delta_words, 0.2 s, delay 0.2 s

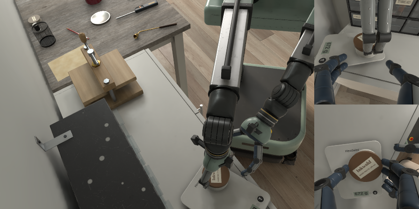R 57 835 337, 0 100 0, 66 0 76, 74, tips 0 -49 145, 12 41 147, -12 42 147. L 114 850 381, -65 55 -53, -63 0 78, 90, tips 0 54 146, 12 -53 147, -12 -53 147. Camera 902, -11 81 58, 99 14 0

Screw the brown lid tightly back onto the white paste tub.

R right 1 down 3 near 3 cw 56 close 16t500518499i500485499m500484499 L down 1 close 1t500500500i500500500m500500500
